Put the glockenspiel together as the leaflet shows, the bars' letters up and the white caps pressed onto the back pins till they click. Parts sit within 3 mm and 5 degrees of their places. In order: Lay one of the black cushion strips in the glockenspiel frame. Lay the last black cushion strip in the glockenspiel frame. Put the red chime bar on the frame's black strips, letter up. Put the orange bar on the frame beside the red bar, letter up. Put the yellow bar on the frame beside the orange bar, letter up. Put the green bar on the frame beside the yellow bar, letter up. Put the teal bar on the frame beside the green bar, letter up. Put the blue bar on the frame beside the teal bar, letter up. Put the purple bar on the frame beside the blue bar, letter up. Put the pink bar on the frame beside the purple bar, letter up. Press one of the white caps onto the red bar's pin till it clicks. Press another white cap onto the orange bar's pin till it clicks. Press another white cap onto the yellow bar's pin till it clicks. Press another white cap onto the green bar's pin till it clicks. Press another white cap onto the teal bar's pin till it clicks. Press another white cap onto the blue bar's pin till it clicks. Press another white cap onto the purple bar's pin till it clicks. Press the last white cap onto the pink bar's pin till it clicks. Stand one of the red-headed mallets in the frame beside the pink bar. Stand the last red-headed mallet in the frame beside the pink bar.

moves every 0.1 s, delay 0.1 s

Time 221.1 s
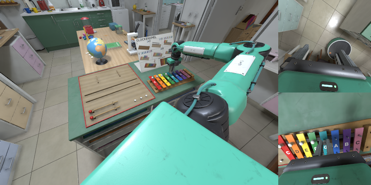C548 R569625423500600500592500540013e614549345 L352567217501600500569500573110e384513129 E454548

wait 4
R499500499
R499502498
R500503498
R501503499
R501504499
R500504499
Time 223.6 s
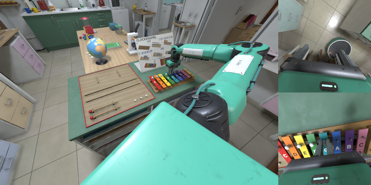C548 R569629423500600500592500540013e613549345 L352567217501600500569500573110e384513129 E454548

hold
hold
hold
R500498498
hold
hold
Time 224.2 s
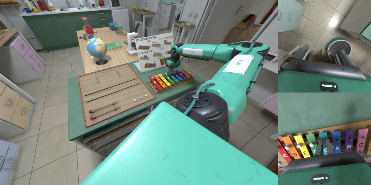C548 R569629423500600501592500540013e613549345 L352567217501600500569500573110e384513129 E454548

hold
R500498499
hold
hold
hold
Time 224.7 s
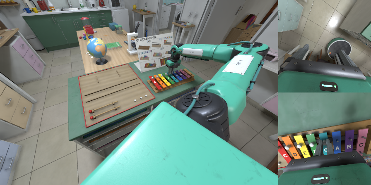C548 R569629423500600500592500540013e613549345 L352567217501600500569500573110e384513129 E454548

R500498499501500500513
hold
R500499499500500500500
hold
hold
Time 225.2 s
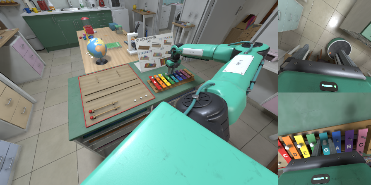C548 R568629423500600501592500540026e613549345 L352567217501600500569500573110e384513129 E454548

hold
R501496498
R500485498
R497474496500500500506
R487473488
R476479478
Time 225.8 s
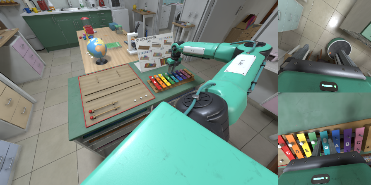C548 R567622422500600501592500540032e615547343 L352567217501600500569500573110e384513129 E454548

R467487469
R462494465499499500500
R460499464
R459501464
R460503464
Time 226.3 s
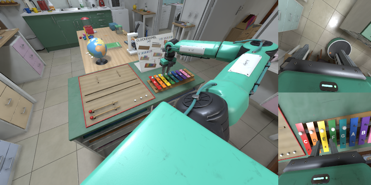C548 R548618405500600500591499540032e615546343 L352567217501600500569500573110e384513129 E454548

R460504464
R461506464
R461508464
R461508465
R461507465
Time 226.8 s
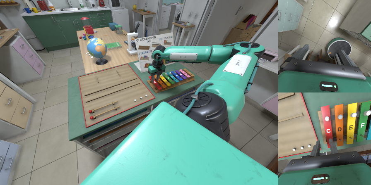C548 R526621386500600501591499540032e609552350 L352567217501600500569500573110e384513129 E454548

R461508464
R462508465
R461508464e468522523
R462507465
R466507469
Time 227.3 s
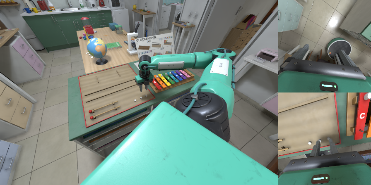C548 R503626366500600500592500540032e594564362 L352567217501600500569500573110e384513129 E454548

R472510474
R482513483
R492516492
R499511497
hold
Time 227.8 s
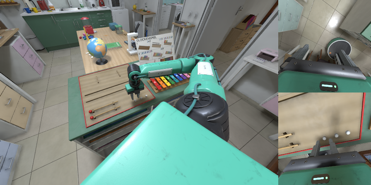C548 R493633356500600500592500540032e585572366 L352567217501600500569500573110e384513129 E454548

R500499500500500500500
R500499500
hold
R501501500
R501504500
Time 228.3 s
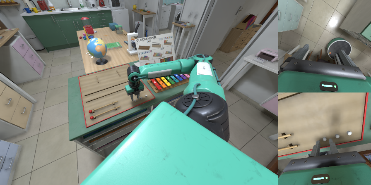C548 R492634357500600500592500540032e585572366 L352567217501600500569500573110e384513129 E454548

R500505500
R500504500500501500500
R501504500
R501505500
R501505500
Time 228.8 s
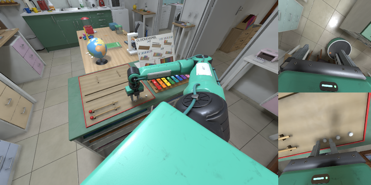C548 R492636357500600500592500539032e584573366 L352567217501600500569500573110e384513129 E454548

R500505499
R500504499
R501504500
R501505500
R501505499
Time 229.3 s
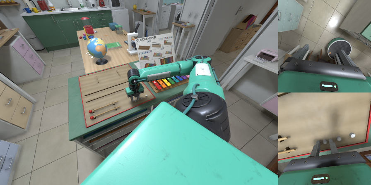C548 R492639357500600500592500539032e584574366 L352567217501600500569500573110e384513129 E454548

R501504499
R501504500
R501505500
R501499500
hold
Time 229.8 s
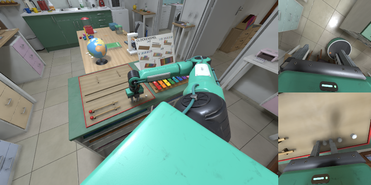C548 R492641357500600500592500540032e584574366 L352567217501600500569500573110e384513130 E454548

hold
hold
hold
hold
R500499499500500500468
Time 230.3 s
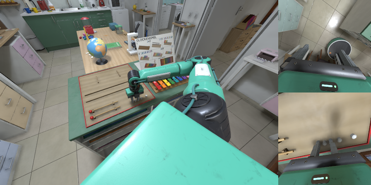C548 R492641357500600500592500539032e584574366 L352567217501600500569500573110e384513129 E454548

hold
hold
hold
R501500500
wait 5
R502500500
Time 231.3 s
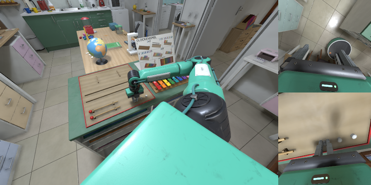C548 R492641357500600500592500540013e584574366 L352567217501600500569500573110e384513129 E454548

hold
hold
R501488499
R502475501
R510469508
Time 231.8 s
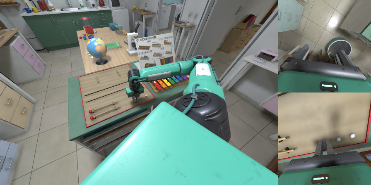C548 R493636357500600500592500539013e585572366 L352567217501600500569500573110e384513129 E454548

R520470516
R531478524
R538487530
R541491532
R542491533
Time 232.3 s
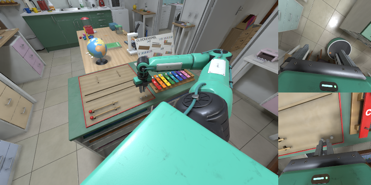C548 R510625371500600500592500540013e601559357 L352567217501600500569500573110e384513129 E454548

R541492533501500500500
R542492533
R541492533
R541492533
R542493533e513489485
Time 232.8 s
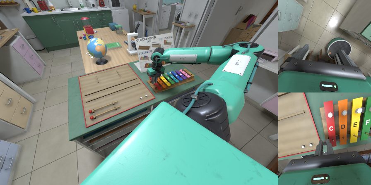C548 R533621390500600500592500540013e613548346 L352567217501600500569500573110e384513129 E454548

R542494533e510494488
R541495534
R541496533
R542498533
R542499533
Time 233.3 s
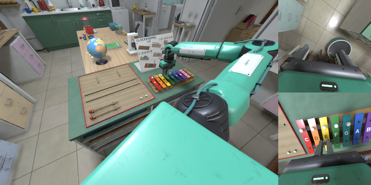C548 R555619409500600500592500540013e617545341 L352567217501600500569500573110e384513129 E454548

R542500533
R540500532
R537501529
R531504524
R520510515
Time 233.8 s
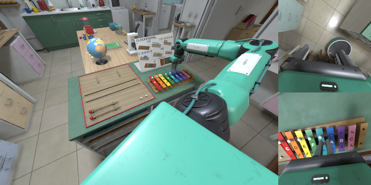C548 R576621425500600500592500540013e615546343 L352567217501600500569500573110e384513129 E454548

R509514507
R503509502
R501503499
hold
hold
